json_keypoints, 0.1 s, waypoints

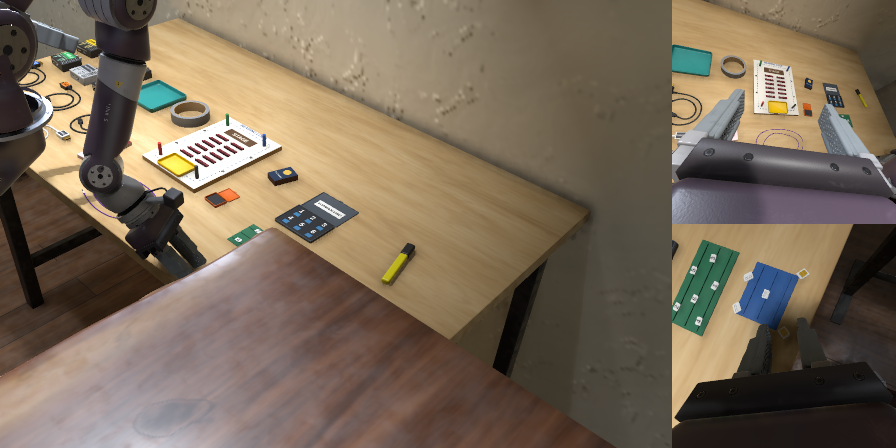R 183 -383 31, -2 -61 -79, -100 3 1, 34. L 443 -71 302, 52 -69 -50, -70 -68 22, 94. Camera -662 -729 824, 79 9 -61, 16 -99 5
{"right": {"points": [185.3, -309.6, 126.1, 209.8, -383.2, 30.7, 155.8, -381.8, 31.0]}, "left": {"points": [380.9, 12.6, 361.8, 403.5, -109.4, 314.2, 483.3, -31.8, 289.6]}}

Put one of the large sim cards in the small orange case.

{"right": {"points": [183.6, -308.5, 126.7, 211.9, -380.9, 31.4, 157.9, -382.3, 31.7]}, "left": {"points": [380.0, 12.2, 362.3, 402.6, -109.7, 314.8, 482.5, -32.1, 290.3]}}
